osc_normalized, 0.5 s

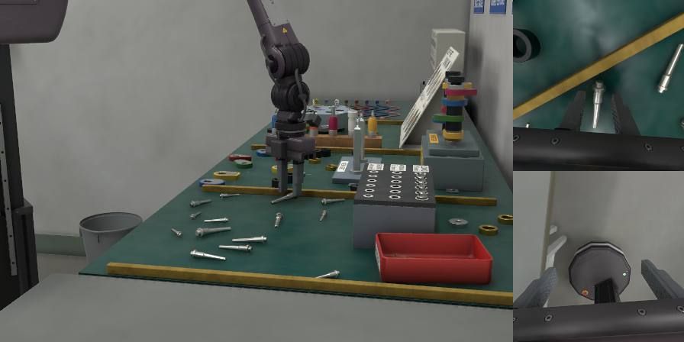R 403 -215 1004, 0 0 -100, -41 -91 0, 110. L 169 589 931, 0 0 -100, 98 19 0, 34. Base. Camera 1348 -226 1311, -83 51 -23, 53 85 -1

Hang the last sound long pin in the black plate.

[0.002, 0.002, 0.000, 0.000, 0.000, 0.000, -1.00, -0.001, -0.001, -0.072, 0.000, 0.000, 0.000, 0.39, 0.000, 0.000, 0.000]
